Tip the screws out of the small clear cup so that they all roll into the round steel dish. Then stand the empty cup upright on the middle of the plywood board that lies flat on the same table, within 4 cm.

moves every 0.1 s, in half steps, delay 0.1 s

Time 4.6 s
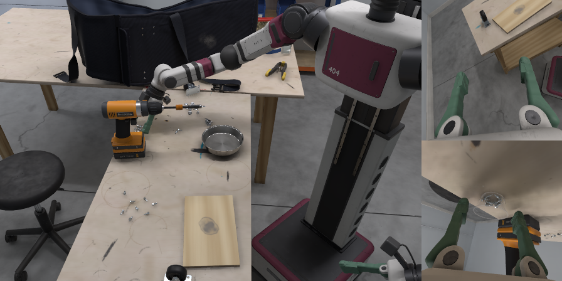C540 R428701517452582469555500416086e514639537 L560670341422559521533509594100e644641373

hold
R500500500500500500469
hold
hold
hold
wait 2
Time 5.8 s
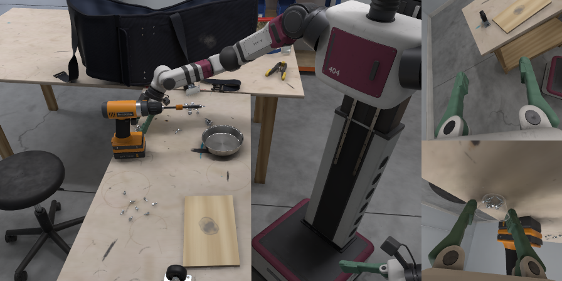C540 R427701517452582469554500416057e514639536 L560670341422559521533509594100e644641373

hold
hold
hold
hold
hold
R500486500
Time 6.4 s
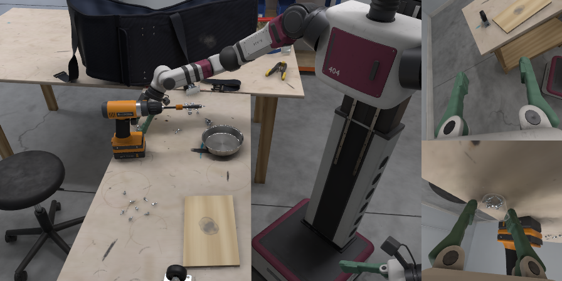C540 R427701517452582469554500416056e514639536 L560670341422559521533509594100e644641373

R502472501
R523460501499498497500
R549454499496496492500
R573462494496494486500
R590474486497490484500
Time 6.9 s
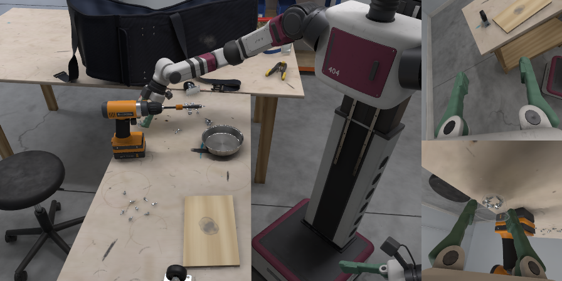C540 R434692517456583467556497417056e520635550 L560670341422559521533509594100e643641373

R596484482495490484500
R596486480495492482500
R597486478495492482500
R597488478495492482500
R596488476495492482500
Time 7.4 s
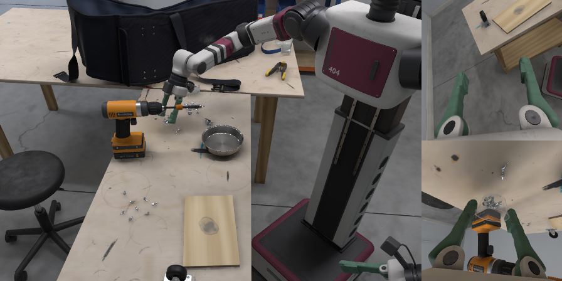C540 R460687512471588462560486421056e530625565 L560670341422559521533509594100e644641373

R596488476495492482500
R596488476496492480500
R596490474496494480500
R595492471496494480500
R593492471494494479500
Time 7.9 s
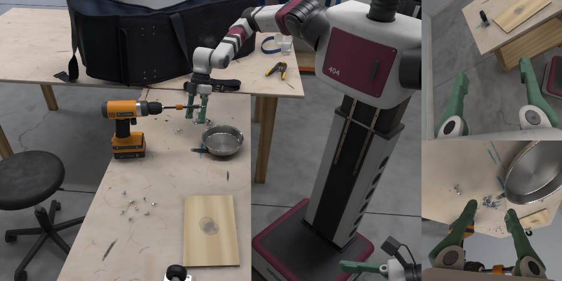C540 R487684505488590458561473426056e535616571 L560670341422559521533509594100e644641373

R592494468495498477500
R588496467493500475500
R573496467493500475500
R558498470496500480500
R533500481498500487500
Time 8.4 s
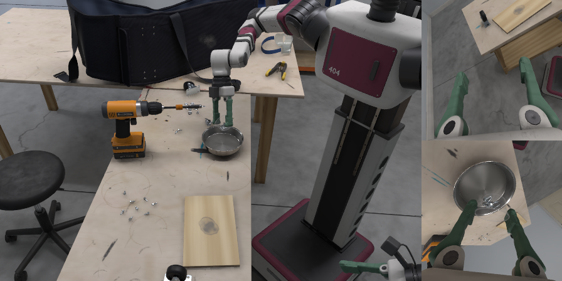C540 R510683496507588453555457428056e542622571 L560670341422559521533509594100e644641373

hold
hold
hold
R511502493499502489500
R519506487499506477500
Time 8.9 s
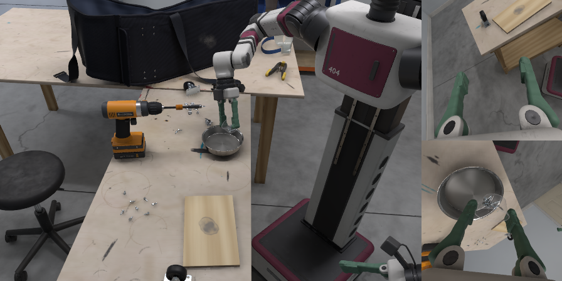C540 R512683495510587453553455428056e542623571 L560670341422559521533509594100e644641373

R519508487501510471500
R516510488501512469500
R509512492502514467500
R501512496502514467500
R498512499504514468500
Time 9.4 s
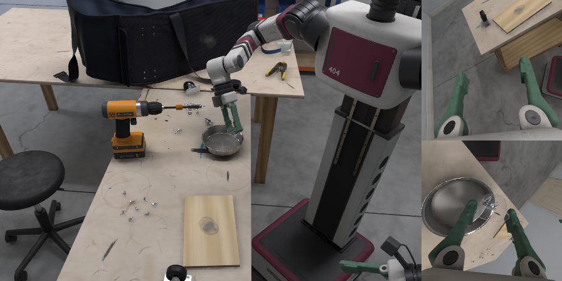C540 R516686491531581451529443423056e538630566 L560670341422559521533509594100e644641373

R496514501503514470500
R496512501503512470500
R496510501506512468500
R494508500506514468500
R492506500503512470500
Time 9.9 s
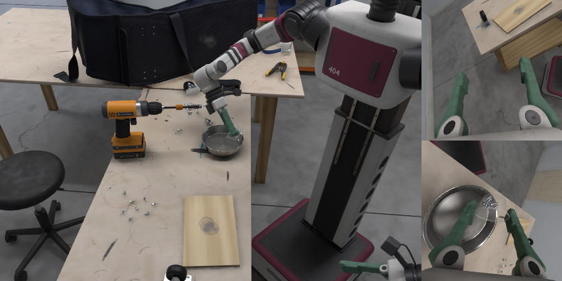C540 R515689491548571448500441419056e534636560 L560670341422559521533509594100e644641373

R492504500503512470500
R492502500504512468500
R492498500502512467500
R494498498499512468500
R494498500498512468500
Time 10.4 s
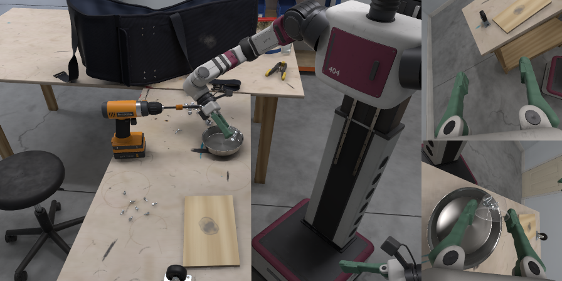C540 R513690491560557444476446419056e530639554 L560670341422559521533509594100e644641373

R494494500495510469500
R494492500493510470500
R493492502491512470500
R492490504486512471500
R492488506485512474500
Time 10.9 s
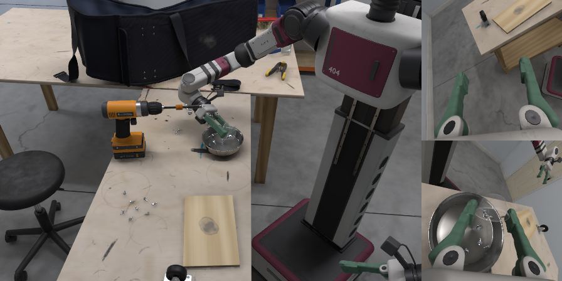C540 R511688492567531433449453428056e526643547 L560670341422559521533509594100e644641373

R494488506486510477500
R494488505487508481500
R497494503493506489500
hold
hold
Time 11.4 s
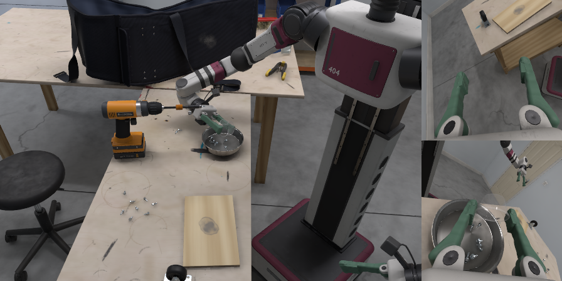C540 R510685493565512425436455437056e524644544 L560670341422559521533509594100e644641373

hold
hold
hold
hold
hold
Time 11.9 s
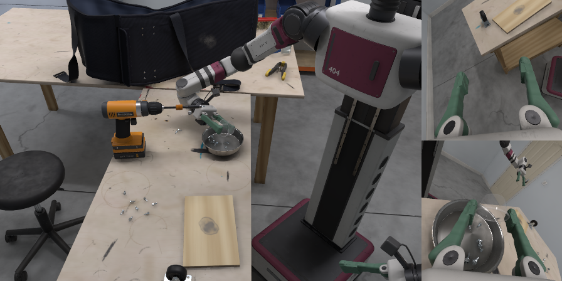C540 R510685493565512425436456437056e524644544 L560670341422559521533509594100e644641373

hold
R503498499497500501500
R512490495493496508500
R524482491489494515500
R539476483483492522500
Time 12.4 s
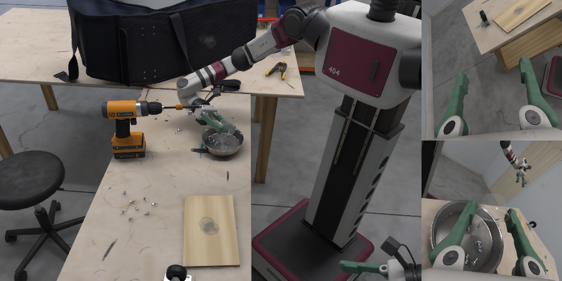C540 R511685492566512426438452437056e525643545 L560670341422559521533509594100e644641373

R550472476478490524500
R557478472475490526500
R560486469475490526500
R559494466477490526500
R558500464476492528500
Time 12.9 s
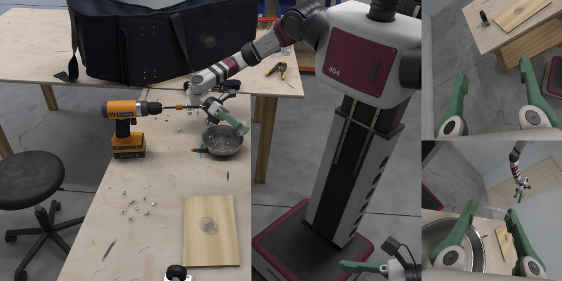C540 R525679485569514429458428445056e534643553 L560670341422559521533509594100e644641373

R558504462476494528500
R559508460477494526500
R555510459476492528500
R549512457476492528500
R542512454479492527500
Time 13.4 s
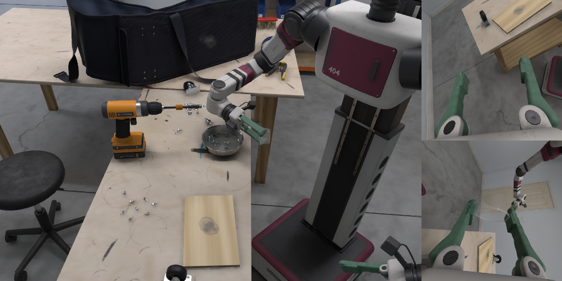C540 R542680473570517431486408463056e550653549 L560670341422559521533509594100e644641373

R536514451478492529500
R531514449480492529500
R523512448480490529500
R512508447480488529500
R504508447482488530500
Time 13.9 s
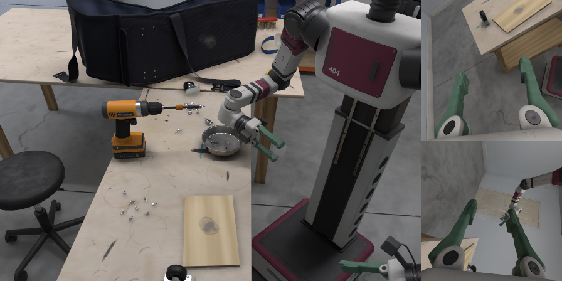C540 R550684460571522433512403481056e559661536 L560670341422559521533509594100e644641373

R496506446483488528500
R487504448483486528500
R478504451484486531500
R469504452486484531500
R462504454487484529500
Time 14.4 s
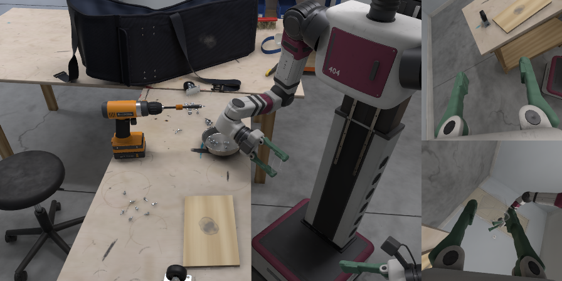C540 R547686444572532438543410503056e556666514 L560670341422559521533509594100e644641373

R457504455487484529500
R452504458487484529500
R448504458487484529500
R446502460488482532500
R446502460488482532500
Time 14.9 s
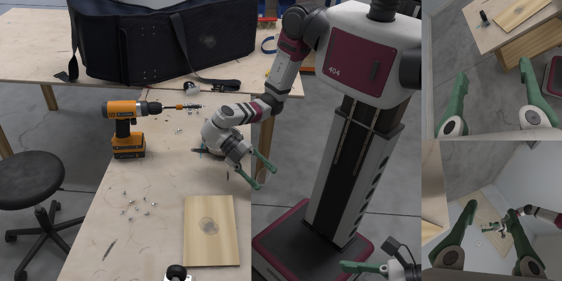C540 R536687433572542444562424522056e546664503 L560670341422559521533509594100e644641373

R444502459488484530500
R443500461488484530500
R442500463490482531500
R442500463490482531500
R444500464490484532500
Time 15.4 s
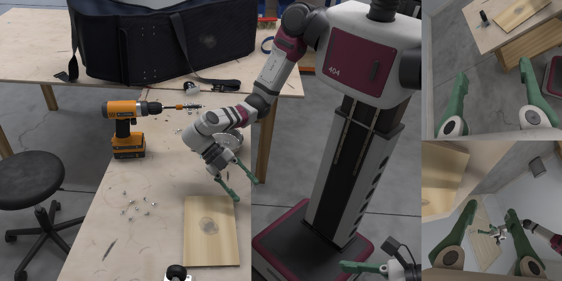C540 R520687422567556452574448542056e532657488 L560670341422559521533509594100e644641373

R444502466490484532500
R446504466490482531500
R448504465490482531500
R453506464492482533500
R457512463492482533500
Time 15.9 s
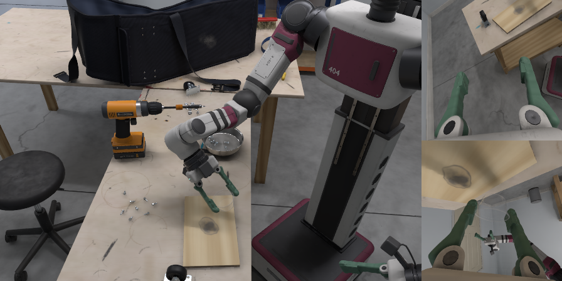C540 R505688412557570457576475560056e522646475 L560670341422559521533509594100e644641373

R466522460492484533500
R477530459494486532500
R486538471497490522500
R496540486500494513500
R499534497
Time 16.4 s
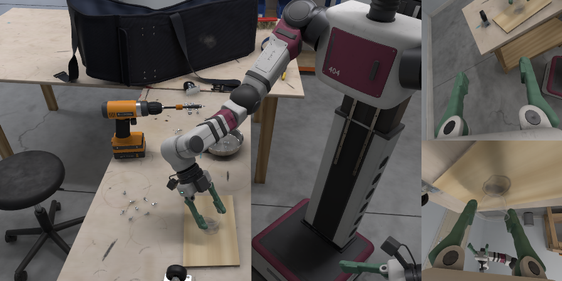C540 R497694403543581460569498572056e519635463 L560670341422559521533509594100e644641373

R499522502
R499510502
hold
hold
hold
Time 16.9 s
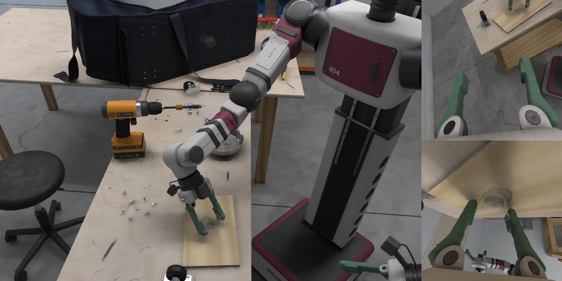C540 R497699403542582461569500573056e519631460 L560670341422559521533509594100e644641373

hold
R500502500500502500518
hold
hold
hold
hold
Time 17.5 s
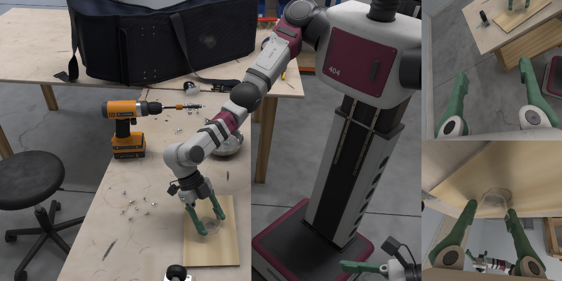C540 R497699403541582460569500572057e519632461 L560670341422559521533509594100e644641373

hold
hold
hold
R494486505
R481464515498500499500
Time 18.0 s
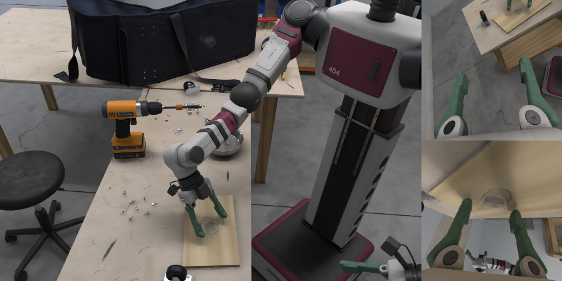C540 R497699403541582460569500572074e519632461 L560670341422559521533509594100e644641373

R470442522502500501500
R469420520510496503500
R472410510517494505525
R477410499521492507500
R485420493521492507500
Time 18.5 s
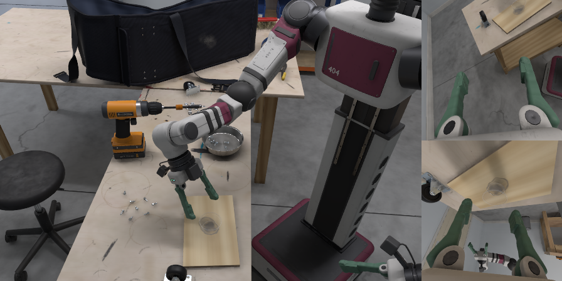C540 R490682407540585466568497573074e516632464 L560670341422559521533509594100e644641373

R491434495517494505500
R496456499511496504500
hold
hold
R500500500
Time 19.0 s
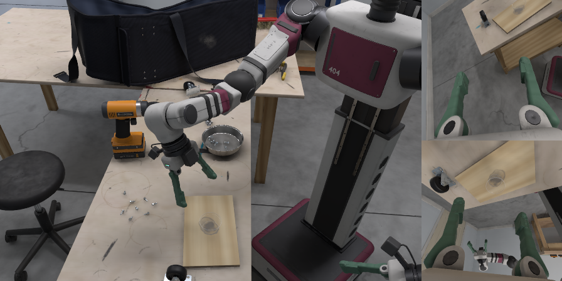C540 R487668406537591480565491576099e514620457 L560670341422559521533509594100e644641373

hold
hold
hold
hold
hold
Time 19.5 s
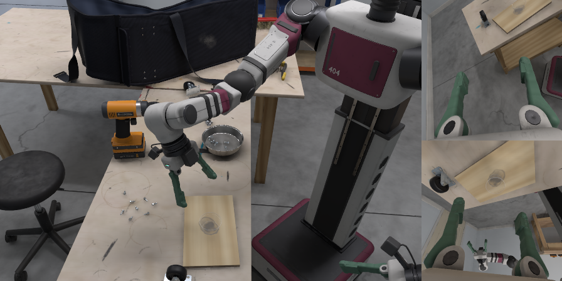C540 R487668405537591480565491576099e514620457 L560670341422559521533509594100e644641373

hold
hold
hold
hold
hold
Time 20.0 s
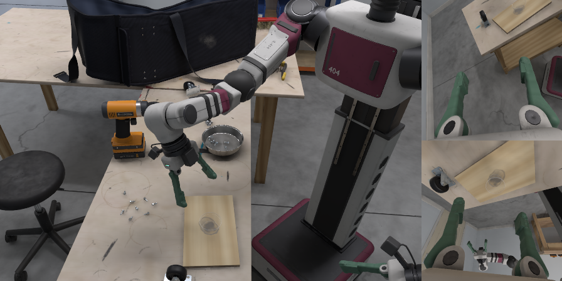C540 R487668406537591480565491576099e514620457 L560670341422559521533509594100e644641373

done
